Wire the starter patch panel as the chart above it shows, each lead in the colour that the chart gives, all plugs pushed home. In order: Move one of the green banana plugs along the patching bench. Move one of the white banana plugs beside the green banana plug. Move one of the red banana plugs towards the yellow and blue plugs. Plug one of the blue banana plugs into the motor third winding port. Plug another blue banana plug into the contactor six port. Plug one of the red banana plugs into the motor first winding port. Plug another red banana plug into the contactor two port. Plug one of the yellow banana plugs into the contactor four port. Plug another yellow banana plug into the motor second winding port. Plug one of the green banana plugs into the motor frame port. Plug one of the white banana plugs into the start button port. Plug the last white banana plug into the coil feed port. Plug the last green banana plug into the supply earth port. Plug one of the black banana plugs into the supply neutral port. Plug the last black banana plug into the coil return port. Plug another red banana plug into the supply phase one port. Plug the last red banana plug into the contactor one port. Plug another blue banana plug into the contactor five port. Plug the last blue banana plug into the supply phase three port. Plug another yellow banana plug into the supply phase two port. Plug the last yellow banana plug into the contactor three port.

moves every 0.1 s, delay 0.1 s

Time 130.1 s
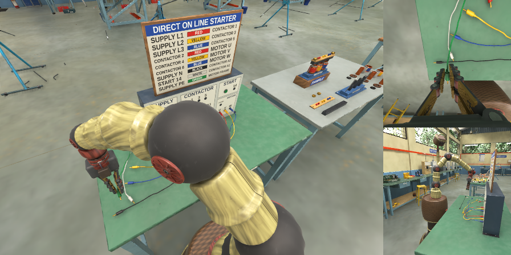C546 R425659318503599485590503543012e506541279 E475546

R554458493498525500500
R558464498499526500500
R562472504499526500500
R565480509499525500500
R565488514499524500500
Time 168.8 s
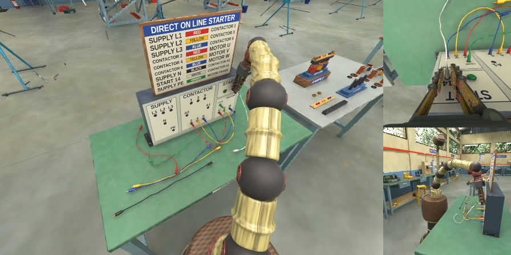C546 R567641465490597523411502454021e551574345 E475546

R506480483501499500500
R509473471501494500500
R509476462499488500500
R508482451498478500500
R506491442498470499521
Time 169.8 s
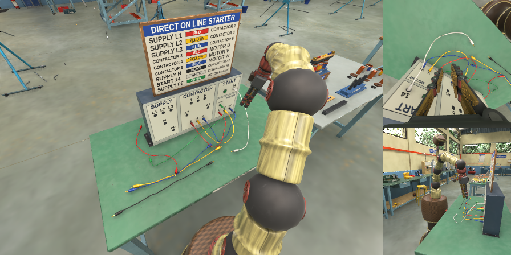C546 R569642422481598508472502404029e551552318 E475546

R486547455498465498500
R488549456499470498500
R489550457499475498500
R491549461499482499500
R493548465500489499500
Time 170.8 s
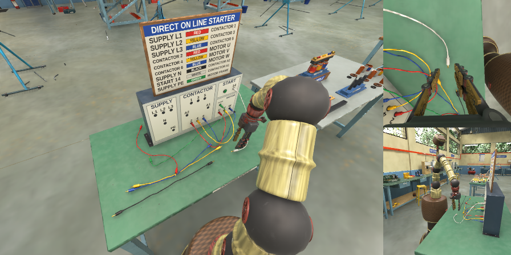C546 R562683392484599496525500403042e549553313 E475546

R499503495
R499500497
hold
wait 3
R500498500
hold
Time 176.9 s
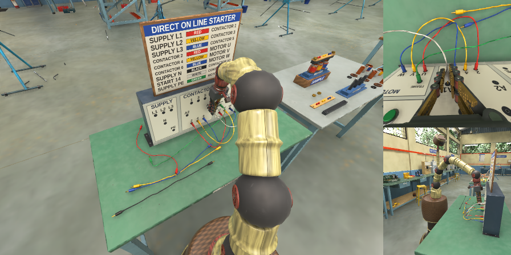C546 R530661438491598517412501452012e535558327 E475546

R496497503
R496497504
R496497505
R496496505
R496496505
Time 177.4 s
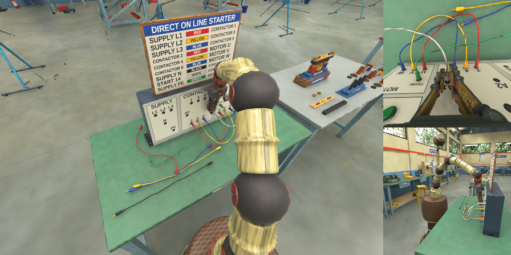C546 R528661441492598516412501452012e534559329 E475546

R495496506
R495496507
R495496508
R495496507
R499498499501500500500
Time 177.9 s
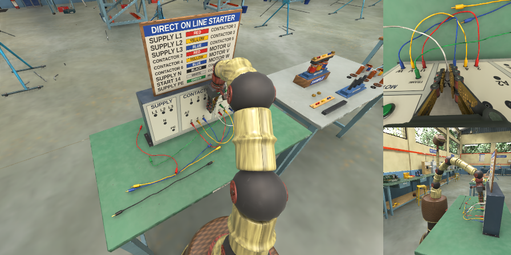C546 R527661443492599515413500452012e533561332 E475546

R500497499
hold
hold
R499497499
hold
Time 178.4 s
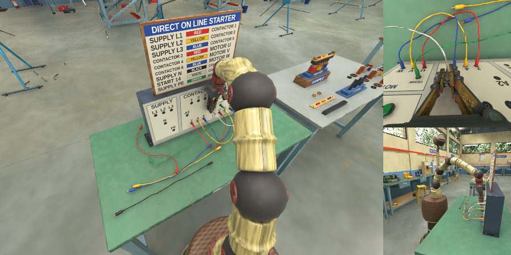C546 R528661442492598516413501452012e533560330 E475546

R499496499502500501514
R499496499502500501509
hold
hold
R500497498
hold
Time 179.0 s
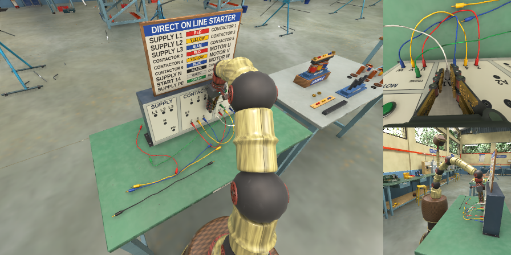C546 R527660442491598517413501451021e534559329 E475546

hold
hold
hold
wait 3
R502487491
R503477483
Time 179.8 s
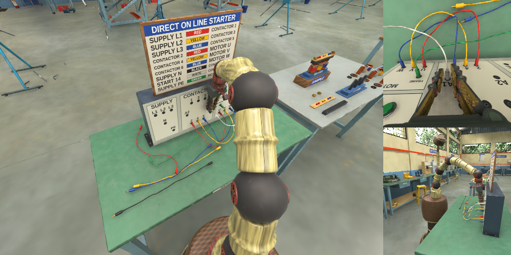C546 R528660441491598517413501451021e534558328 E475546

R496472472
R485478462500501499500
R471490454499501499500
R462500449499501499522
R455508448498501500500
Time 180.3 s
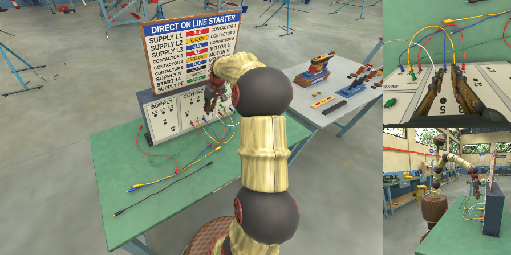C546 R518652422492598518412502453021e530548311 E475546

R451510451
R448513455
R445516459498500500500
R444517462
R443518465498501500500
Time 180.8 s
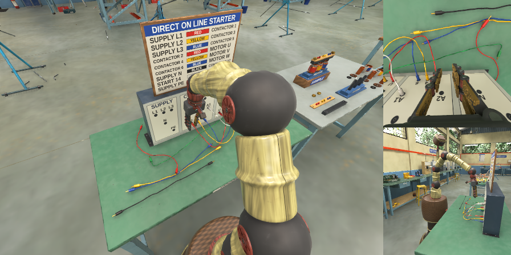C546 R492659401493598516411502453038e523544299 E475546

R443518466
R442518467
R442517468499500501500
R443518469
R444522472499501501500
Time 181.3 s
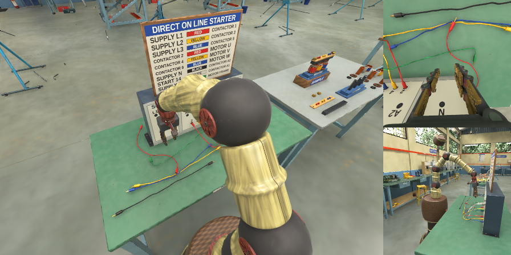C546 R462669385494599515411502455043e513546297 E475546

R447526477
R456527484
R467523491
R479516496
R488510499
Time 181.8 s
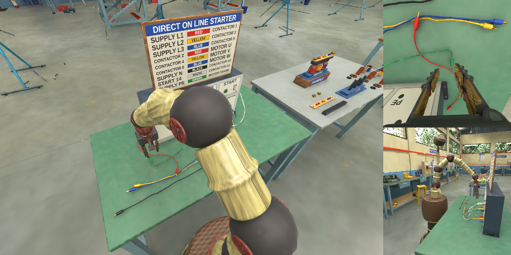C546 R442682377494599514411501455043e501551301 E475546

R494506499
R497503499
hold
R500499500
hold
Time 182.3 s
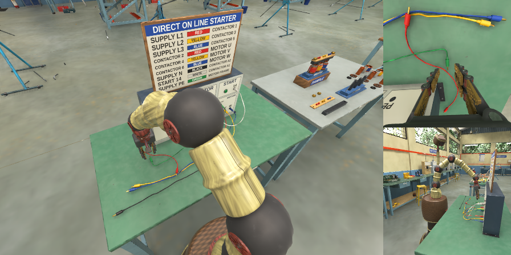C546 R439684377493599514411501455043e499553302 E475546

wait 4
R503499500
hold
hold
hold
R504508493500500500478
R506519487
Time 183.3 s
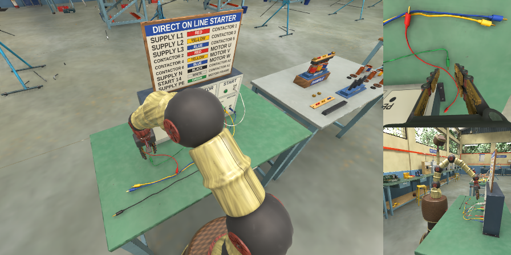C546 R440684377493599514411501455043e499553302 E475546

R507525486499501500500
R504522492
R503519495
R502515498
hold
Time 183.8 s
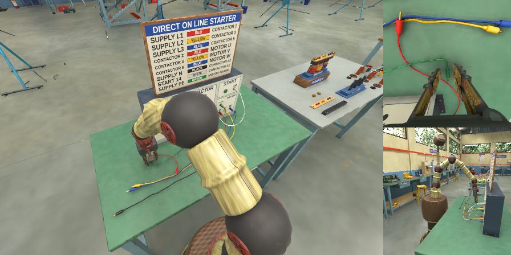C546 R442696373494599513410500456028e497556305 E475546

R502501500
R502501500501500500485
hold
hold
hold
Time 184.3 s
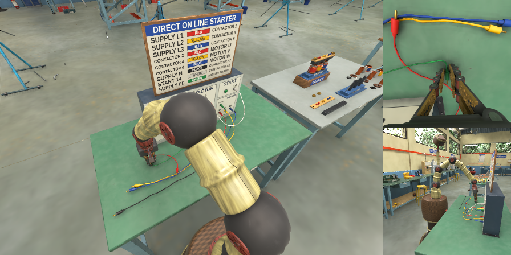C546 R441697373493599514410500456012e497557305 E475546

hold
hold
hold
hold
R505488499
R510475500
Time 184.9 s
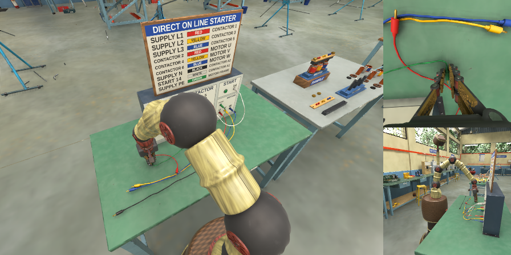C546 R442696373494599514410500456012e497556304 E475546

R522463506500499501500
R536462512500499501500
R549469520501499501500
R556478525501498500500
R559484528501498500500
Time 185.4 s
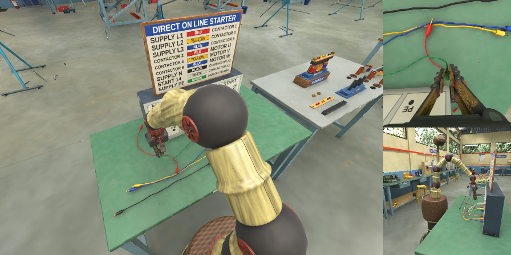C546 R460681380491598515411499454012e510548299 E475546

R557485531
R547493537502499499500
R533501543
R515508542501499499500
R501509536
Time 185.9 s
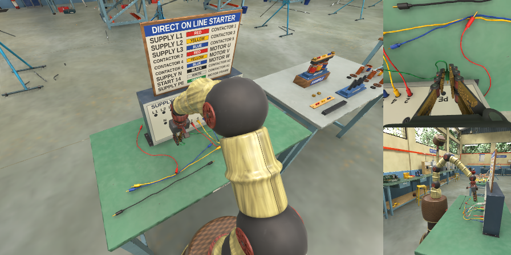C546 R480679399491598516412499452012e516550307 E475546

R495506524
R495502514
R496499507
R498498504
R499498503
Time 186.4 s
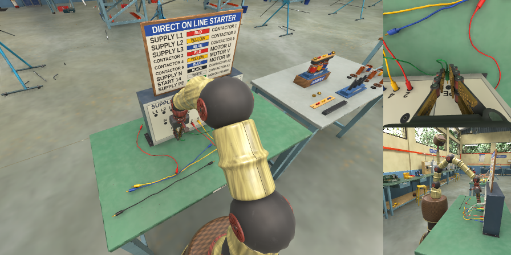C546 R478681406491598516412500452012e515553313 E475546

hold
hold
hold
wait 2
R500499500
R498498500
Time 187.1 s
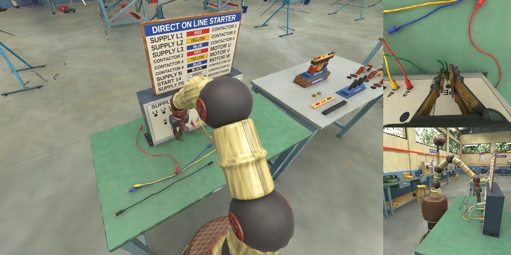C546 R478681407491598517412500452012e514554314 E475546

R497498502
R497497503
R498498504
R498499504
R498499505
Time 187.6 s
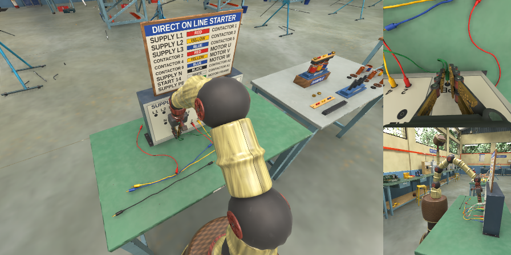C546 R476681409491598516412500452012e514555315 E475546

R498498505
R498497505
R498497505
R497497506
R497496506
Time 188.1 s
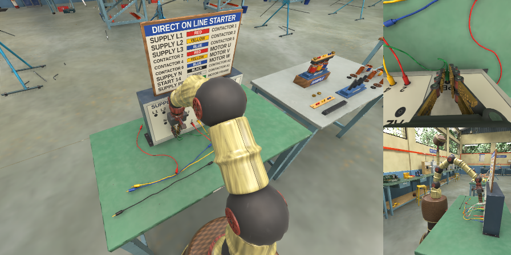C546 R475681411491598516412500452012e512556317 E475546

R497496506
R496496507
R496496508
R495496509
R496496508
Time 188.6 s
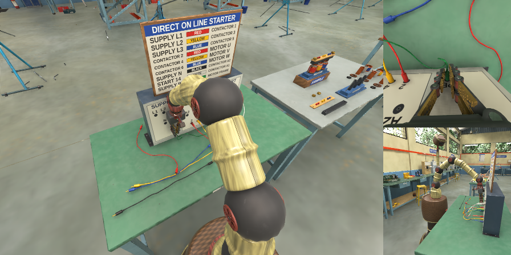C546 R473681413492599515412500452012e511557320 E475546

R501498500501500501500
hold
hold
hold
R500497500
